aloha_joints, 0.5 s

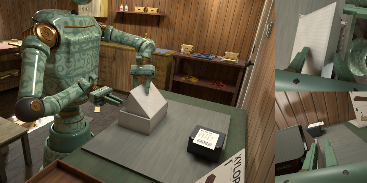R joints 36 44 -85 136 -12 -121 129, 415 -184 144, 98 -17 -9, -17 -99 -1, 16. L joints 86 16 -81 98 102 -86 7, 470 -58 169, 12 -40 -91, -97 12 -19, 57. Torso joints 325. Base. Camera 744 -919 519, -30 88 -37, 94 34 7
[1.505, 0.287, -1.419, 1.719, 1.777, -1.503, 0.115, 0.52, 0.621, 0.768, -1.479, 2.378, -0.206, -2.111, 2.254, 0.15, 0.325, 0.000, 0.000, 0.000]

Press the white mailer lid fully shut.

[1.463, 0.324, -1.452, 1.854, 1.556, -1.455, 0.197, 0.49, 0.622, 0.795, -1.472, 2.387, -0.209, -2.094, 2.258, 0.15, 0.325, 0.000, 0.000, 0.000]
